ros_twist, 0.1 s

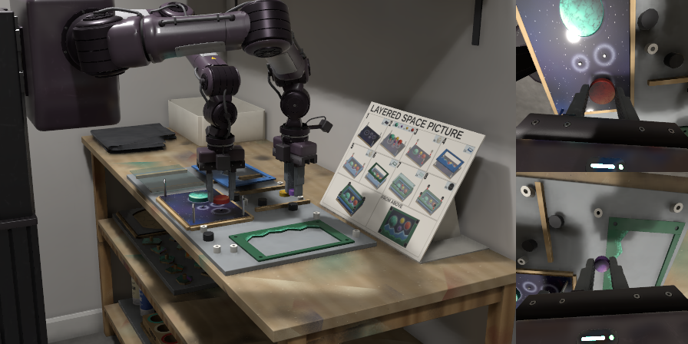R 524 -144 100, 0 0 -100, 17 -99 0, 23. L 391 -13 64, -1 0 -100, 98 -21 -1, 41. Base. Camera -228 -1536 609, 41 87 -28, 90 -43 0

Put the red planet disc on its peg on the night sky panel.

right_twist: {linear: {x: 0.000, y: 0.000, z: 0.000}, angular: {x: 0.00, y: 0.00, z: 0.00}}
right_gripper: {position: 0.000}
left_twist: {linear: {x: -0.002, y: 0.008, z: -0.042}, angular: {x: 0.00, y: 0.00, z: 0.00}}
left_gripper: {position: 0.031}
cmd_vel: {linear: {x: 0.000, y: 0.000}, angular: {z: 0.00}}
